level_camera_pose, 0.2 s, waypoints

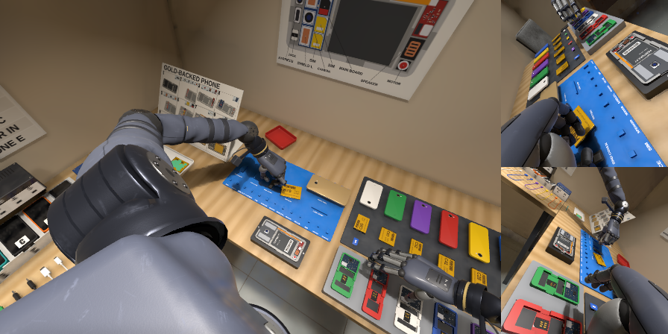R 361 626 128, -19 97 18, -70 -26 67, 96, tips 15 -12 123, 21 106 124, 4 106 125, -13 107 122, -28 104 102. L 80 665 462, 4 100 1, -87 3 49, 8, tips 18 -30 107, 18 -64 108, 6 -43 74, -10 -40 66, -21 -39 59. Base. Head 51 51. Camera 715, 0 78 63, 100 0 0
R590656282481597518430474567096t500500500i500500500m500500500r500500500l500500500 L520666366504600501413503549008t500500500i500500500m500500500r500500500l500500500 B500500500 E500500

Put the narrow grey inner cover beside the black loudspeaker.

L520669370503600502413502549008t500500499r499500500 E499500
